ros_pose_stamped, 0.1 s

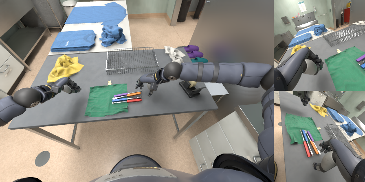R 487 -86 919, -8 7 -99, 71 70 0, 59, tips 15 15 124, 21 100 126, 4 78 125, -13 81 122, -28 89 109. L 520 271 938, 19 -37 -91, -98 0 -20, 0, tips 14 -43 123, 22 -52 126, 4 -50 125, -13 -51 122, -27 -53 109. Base. Head -6 54. Camera 122 -8 1438, 58 -6 -81, -10 -99 0
right_pose: {position: {x: 0.4870, y: -0.0864, z: 0.9192}, orientation: {x: -0.387, y: -0.921, z: -0.018, w: 0.049}}
right_gripper: {position: 0.0585}
right_thumb: {thumb_x: 0.0152, thumb_y: 0.0152, thumb_z: 0.1242}
right_index: {index_x: 0.0206, index_y: 0.0998, index_z: 0.1260}
right_middle: {middle_x: 0.0043, middle_y: 0.0777, middle_z: 0.1250}
right_ring: {ring_x: -0.0125, ring_y: 0.0807, ring_z: 0.1217}
right_little: {little_x: -0.0276, little_y: 0.0891, little_z: 0.1093}
left_pose: {position: {x: 0.5195, y: 0.2711, z: 0.9379}, orientation: {x: 0.676, y: -0.705, z: 0.204, w: 0.063}}
left_gripper: {position: 0.0000}
left_thumb: {thumb_x: 0.0141, thumb_y: -0.0430, thumb_z: 0.1227}
left_index: {index_x: 0.0217, index_y: -0.0517, index_z: 0.1261}
left_middle: {middle_x: 0.0037, middle_y: -0.0495, middle_z: 0.1248}
left_ring: {ring_x: -0.0125, ring_y: -0.0506, ring_z: 0.1216}
left_little: {little_x: -0.0274, little_y: -0.0526, little_z: 0.1092}
base: {forward: 0.0000, left: 0.0000, turn_left: 0.000}
head: {pan: -0.102, tilt: 0.948}

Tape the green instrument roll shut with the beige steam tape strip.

right_pose: {position: {x: 0.4847, y: -0.0892, z: 0.9155}, orientation: {x: -0.330, y: -0.943, z: -0.015, w: 0.049}}
right_gripper: {position: 0.0542}
right_thumb: {thumb_x: 0.0152, thumb_y: 0.0181, thumb_z: 0.1242}
right_index: {index_x: 0.0207, index_y: 0.1042, index_z: 0.1242}
right_middle: {middle_x: 0.0043, middle_y: 0.0727, middle_z: 0.1250}
right_ring: {ring_x: -0.0125, ring_y: 0.0757, ring_z: 0.1217}
right_little: {little_x: -0.0277, little_y: 0.0904, little_z: 0.1090}
left_pose: {position: {x: 0.5198, y: 0.2714, z: 0.9380}, orientation: {x: 0.676, y: -0.705, z: 0.204, w: 0.063}}
left_thumb: {thumb_x: 0.0142, thumb_y: -0.0438, thumb_z: 0.1228}
left_index: {index_x: 0.0215, index_y: -0.0489, index_z: 0.1247}
left_middle: {middle_x: 0.0038, middle_y: -0.0494, middle_z: 0.1253}
left_ring: {ring_x: -0.0125, ring_y: -0.0507, ring_z: 0.1216}
left_little: {little_x: -0.0274, little_y: -0.0527, little_z: 0.1092}
head: {pan: -0.105, tilt: 0.947}
